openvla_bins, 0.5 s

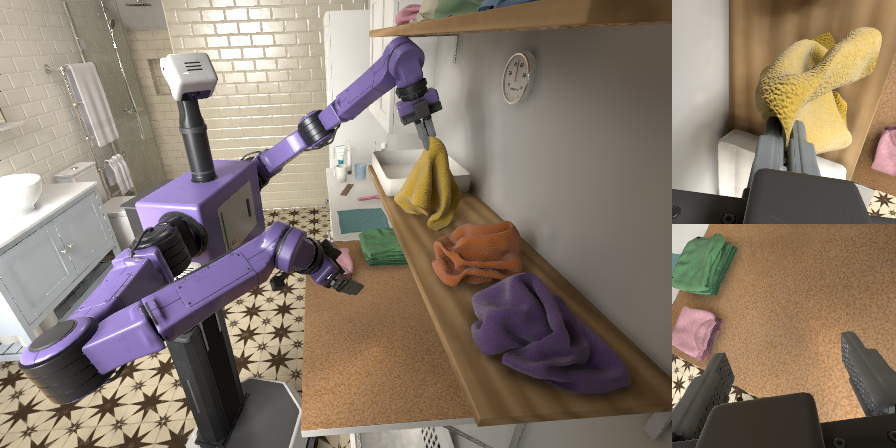R 15 108 770, 52 33 79, 54 59 -60, 94. L 236 -202 864, 40 81 42, -91 35 20, 8. Base. Camera 1647, -3 -88 -47

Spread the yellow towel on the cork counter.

128 128 128 128 128 128 255 128 127 128 128 129 129 14 128 128 128
